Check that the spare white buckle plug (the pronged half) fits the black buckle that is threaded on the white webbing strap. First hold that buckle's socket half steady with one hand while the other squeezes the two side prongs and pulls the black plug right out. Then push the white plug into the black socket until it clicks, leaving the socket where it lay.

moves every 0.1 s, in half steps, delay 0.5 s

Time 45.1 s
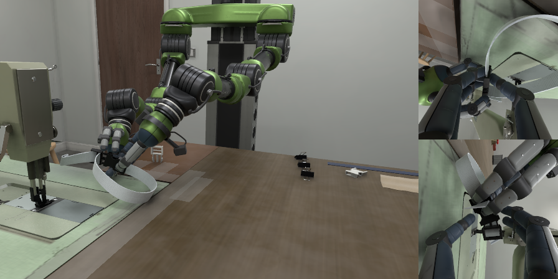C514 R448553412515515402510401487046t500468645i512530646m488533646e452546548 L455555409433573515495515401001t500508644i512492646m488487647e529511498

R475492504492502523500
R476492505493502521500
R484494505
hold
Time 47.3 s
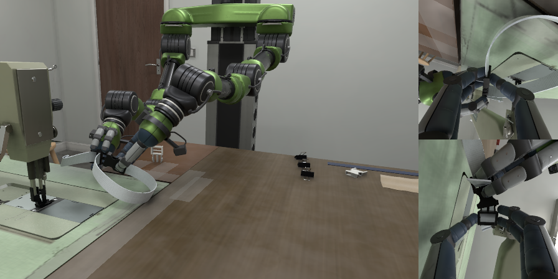C514 R441551412511510401529405494030t500475646i512524647m488521647e452548550 L455555410433573515495515401001t500508644i512492646m488487647e529511498

hold
Rt500512497
hold
Ri500490497m500491497
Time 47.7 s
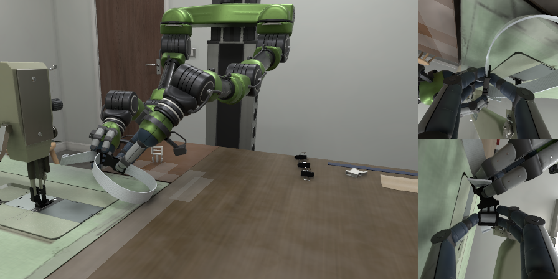C514 R441551412511510401529405494028t500477645i512523646m488521646e452548550 L455555410433573515494515401001t500508644i512492646m488487647e529511498

Rt500513496i500489497
R498498503m500490497
R492494502
R485490503t500514496
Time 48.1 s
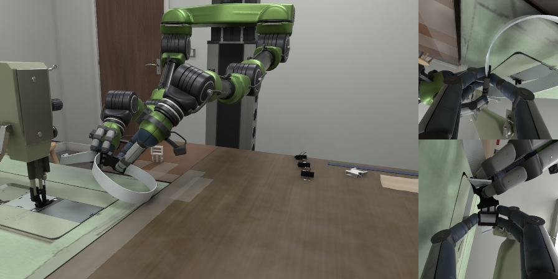C514 R441551412511510401529405494028t500477645i512523646m488520646e452548550 L455555410433573515494515401001t500508644i512492646m488487647e529511498

R480486503t500515495i500488497m500489497
R477486503
R480486503
R483488502
